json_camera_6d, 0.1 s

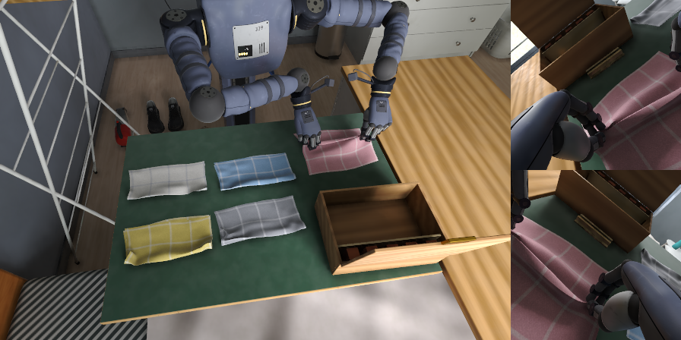R 193 -93 1005, 10 57 81, 25 77 -58, 0, tips 17 46 121, 23 55 124, 6 55 123, -10 43 56, -22 42 51. L 373 -120 1002, -11 60 80, -1 -80 60, 0, tips 16 -43 122, 23 -57 124, 6 -56 124, -10 -43 56, -22 -42 51. Base. Camera 799, 0 -58 -82
{"right": {"position": [0.193, -0.093, 1.005], "rotation": [0.961, -0.267, 0.065, 0.255, 0.774, -0.579], "gripper": 0.000, "thumb": [0.017, 0.046, 0.121], "index": [0.023, 0.055, 0.124], "middle": [0.006, 0.055, 0.123], "ring": [-0.010, 0.043, 0.056], "little": [-0.022, 0.042, 0.051]}, "left": {"position": [0.373, -0.120, 1.002], "rotation": [-0.994, -0.052, -0.093, -0.014, -0.801, 0.599], "gripper": 0.000, "thumb": [0.016, -0.043, 0.122], "index": [0.023, -0.057, 0.124], "middle": [0.006, -0.056, 0.124], "ring": [-0.010, -0.043, 0.056], "little": [-0.022, -0.042, 0.051]}, "base": [0.000, 0.000, 0.000]}

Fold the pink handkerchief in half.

{"right": {"position": [0.193, -0.102, 0.992], "rotation": [0.961, -0.268, 0.066, 0.255, 0.774, -0.579], "gripper": 0.000, "thumb": [0.017, 0.055, 0.117], "index": [0.022, 0.050, 0.122], "middle": [0.006, 0.051, 0.121], "ring": [-0.010, 0.042, 0.056], "little": [-0.021, 0.042, 0.051]}, "left": {"position": [0.373, -0.124, 0.997], "rotation": [-0.994, -0.053, -0.093, -0.013, -0.801, 0.599], "gripper": 0.000, "thumb": [0.016, -0.046, 0.121], "index": [0.023, -0.056, 0.124], "middle": [0.006, -0.054, 0.124], "ring": [-0.010, -0.043, 0.055], "little": [-0.022, -0.042, 0.051]}, "base": [0.000, 0.000, 0.000]}
